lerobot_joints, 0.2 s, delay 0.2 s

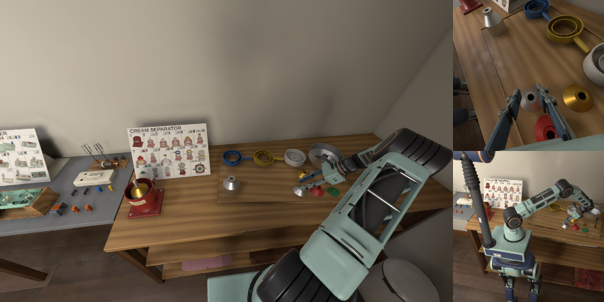R joints 58 64 11 72 23 65 47, 471 -322 71, 22 55 -81, 93 -38 0, 40. Torso joints 418. Base. Camera 3 127 760, 74 -8 -67, -11 -99 0
{"j1.pos": 58.1, "j2.pos": 64.2, "j3.pos": 11.3, "j4.pos": 71.6, "j5.pos": 23.0, "j6.pos": 65.5, "j7.pos": 47.3, "grip.pos": 29, "t1.pos": 417.5, "forward.pos": 0.0, "left.pos": 0.0, "turn_left.pos": 0.0}

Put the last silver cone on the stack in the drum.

{"j1.pos": 58.0, "j2.pos": 65.9, "j3.pos": 11.2, "j4.pos": 70.5, "j5.pos": 22.9, "j6.pos": 65.1, "j7.pos": 46.9, "grip.pos": 23, "t1.pos": 417.5, "forward.pos": -0.2, "left.pos": -0.1, "turn_left.pos": 0.0}
